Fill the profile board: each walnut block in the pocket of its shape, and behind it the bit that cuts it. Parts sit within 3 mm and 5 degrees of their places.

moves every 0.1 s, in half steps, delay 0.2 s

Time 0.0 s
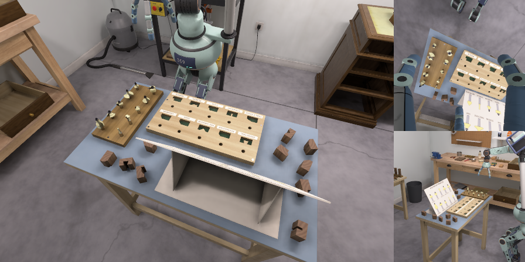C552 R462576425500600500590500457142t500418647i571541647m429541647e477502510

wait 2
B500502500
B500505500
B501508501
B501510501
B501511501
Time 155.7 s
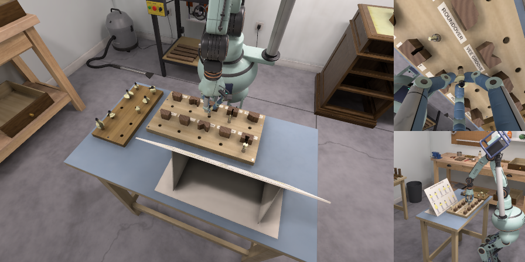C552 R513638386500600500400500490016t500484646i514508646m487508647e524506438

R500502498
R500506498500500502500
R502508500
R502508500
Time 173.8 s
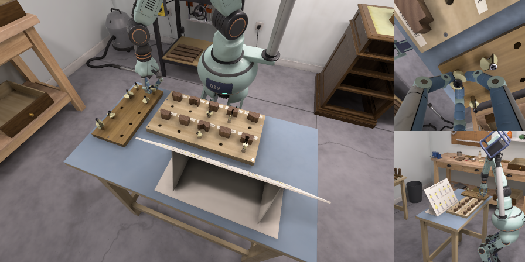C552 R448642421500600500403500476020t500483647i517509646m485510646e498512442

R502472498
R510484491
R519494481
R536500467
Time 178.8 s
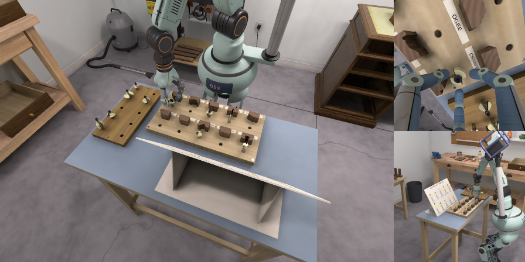C552 R471639400502600497403502476042t500471646i525514646m474514647e510508439

R466474509500496500500i496498500m505498500
R447486516502492500500t500505500i496498500m505497500
R428496521502490500500
R406500527502488502500t500504500i496498500m503498500
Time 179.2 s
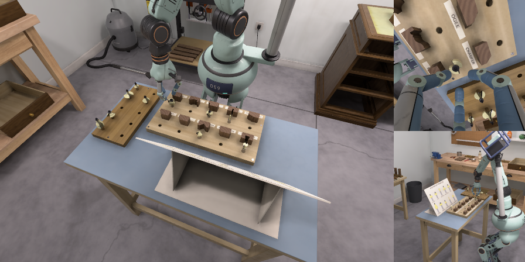C552 R466633402502600497403501474033t500476646i522513646m479512647e510508442

R390500530502486502500i498499500m503498499
R385500532502486502500t500505498i493496498m507496497
R387502532502486502500t500501500i498499500m503498499
R404502527501488504500t500499501i500500501m499501501
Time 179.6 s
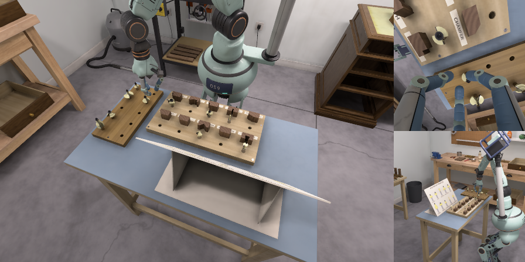C552 R445632407502600499406501465025t500480646i518511646m483510646e498513440

R423502522501492504500t500498501i502501501
R445508515502494502500
R464516510502496502500
R483514505m499500500
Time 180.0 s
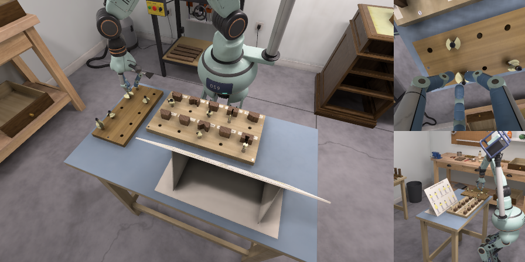C552 R425633412501600499409500458023t500480647i517510646m484510647e488518439

hold
R500500500
hold
hold
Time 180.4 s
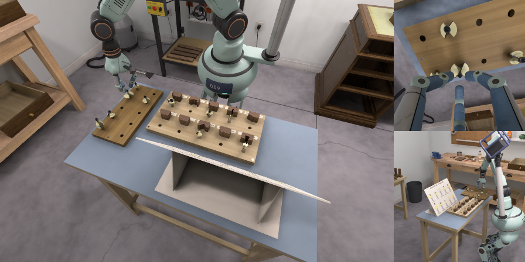C552 R422635413500600500410500457024t500480646i517510646m483510647e486519439

R500506498
R500514498
R500522498
R498526500
R500524500
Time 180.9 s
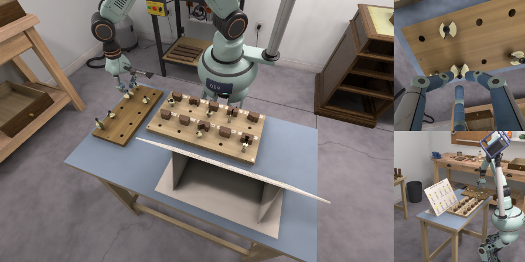C552 R422637413500600500410500457024t500480646i517510646m483510647e485521438

R500518500t500505500i496498500m505497500
R500510500
R500506500i496498500
Rt500505500i496497500m505497500
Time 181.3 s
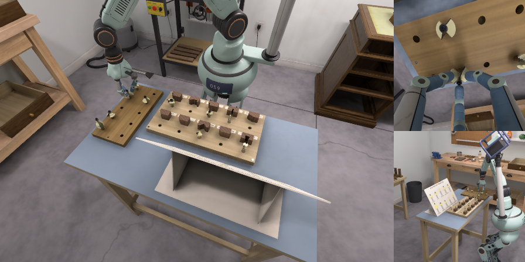C552 R422642413500600500410500457020t500482646i516509647m484509647e483522437

Rt500504500i496497500m505497500
Rt500505500i496497500m505497500
Rt500505500i495498500m505497499
Rt500499500i495498500m501500499
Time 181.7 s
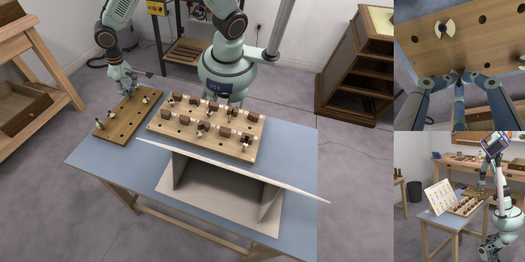C552 R422642413500600500410500457009t500488647i512506647m490506647e483522437

Rt500501499i498499499m503498498
Rt500505497i494496496m508495495
Rt500510496i492495494m512493494
Rt500509496m511493494
